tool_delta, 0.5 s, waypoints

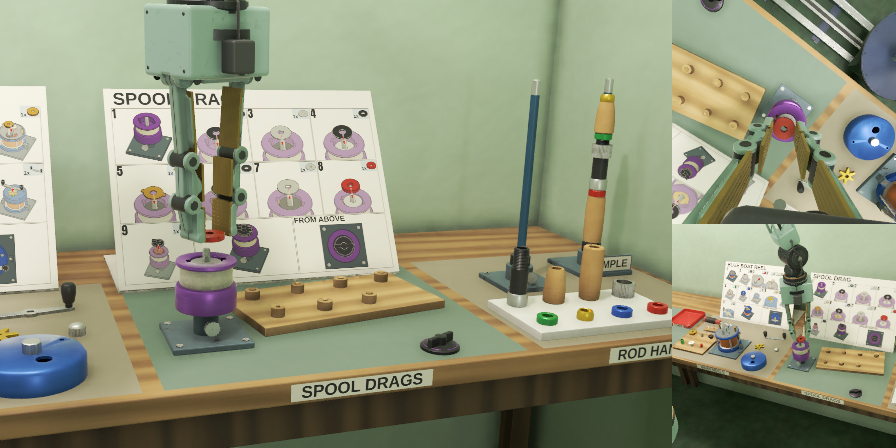R -139 241 1014, 1 100 1, -67 1 -74, 34. Camera 1170, 1 23 97, 100 -4 0

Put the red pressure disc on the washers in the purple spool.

R498504506499500500492
